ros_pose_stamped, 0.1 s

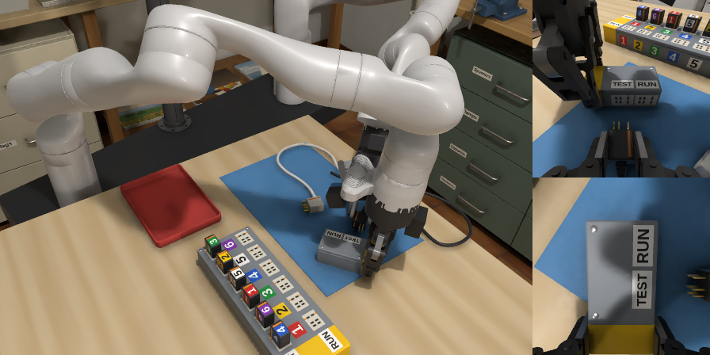R 649 -83 31, -8 -4 -100, -44 90 0, 49. L 571 -11 36, 36 -73 -57, -90 -44 0, 24. Camera 920 -578 653, -56 52 -65, 68 73 0
right_pose: {position: {x: 0.6492, y: -0.0831, z: 0.0307}, orientation: {x: 0.225, y: -0.973, z: 0.009, w: 0.043}}
right_gripper: {position: 0.0492}
left_pose: {position: {x: 0.5713, y: -0.0115, z: 0.0358}, orientation: {x: 0.752, y: -0.470, z: 0.392, w: 0.244}}
left_gripper: {position: 0.0238}

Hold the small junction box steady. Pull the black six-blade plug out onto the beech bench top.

right_pose: {position: {x: 0.6491, y: -0.0825, z: 0.0297}, orientation: {x: 0.224, y: -0.973, z: 0.009, w: 0.043}}
right_gripper: {position: 0.0397}
left_pose: {position: {x: 0.5712, y: -0.0116, z: 0.0305}, orientation: {x: 0.752, y: -0.470, z: 0.392, w: 0.245}}
left_gripper: {position: 0.0000}
